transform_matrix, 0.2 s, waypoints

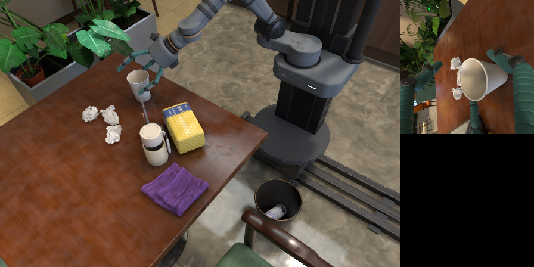R 637 -424 850, 64 -52 -57, -77 -50 -41, 116. Camera 1153 416 1626, -46 -45 -77, -64 77 -6
matrix: 0.074 -0.767 0.637 0.637 -0.700 -0.495 -0.515 -0.424 0.711 -0.408 -0.573 0.850; gripper: 0.116

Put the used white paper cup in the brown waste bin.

matrix: 0.073 -0.767 0.637 0.638 -0.700 -0.495 -0.515 -0.423 0.710 -0.408 -0.573 0.850; gripper: 0.080
